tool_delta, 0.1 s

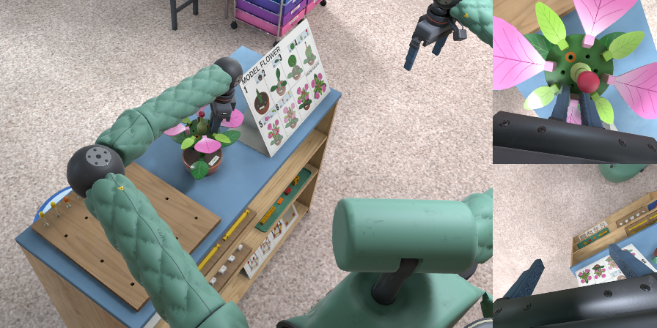R 536 864 1117, 0 100 0, -80 0 -60, 110. L -40 1118 1070, -17 99 -3, -23 -1 97, 19. Camera 1293, 4 77 64, 100 -5 0

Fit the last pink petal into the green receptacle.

R500500500 L501500499500500500508
